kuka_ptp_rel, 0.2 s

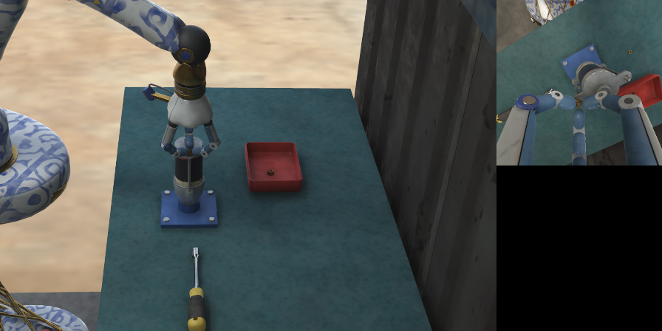R joints 3 24 15 96 0 62 -47, 511 94 182, -4 9 -99, 53 84 6, 13, tips 0 -15 132, 12 7 133, -13 7 133. Torso joints 524. Base. Camera 1089 -1169 1113, -28 77 -57, 93 36 4

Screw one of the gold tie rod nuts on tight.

PTP_REL {A1 3.53, A2 0.34, A3 4.65, A4 0.23, A5 -2.31, A6 -0.37, A7 -22.07}
GRIP(12.7)
